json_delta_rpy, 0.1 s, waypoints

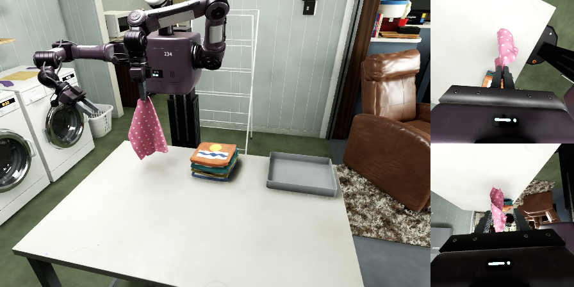R 419 -223 1041, -4 76 -65, -98 -15 -11, 49. L 416 21 1121, 5 1 -100, -97 -22 -5, 4. Base. Camera 1370 522 1513, -84 -19 -51, -21 98 -1

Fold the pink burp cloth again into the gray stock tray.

{"right": {"position": {"x": -19.1, "y": 10.5, "z": 7.4}, "rotation": {"roll": 3.0, "pitch": 4.2, "yaw": -4.9}}, "left": {"position": {"x": -16.0, "y": 7.5, "z": 19.8}, "rotation": {"roll": 1.4, "pitch": 2.0, "yaw": -8.1}}, "base": {"forward": 0.0, "left": 0.7, "turn_left": 0.0}}
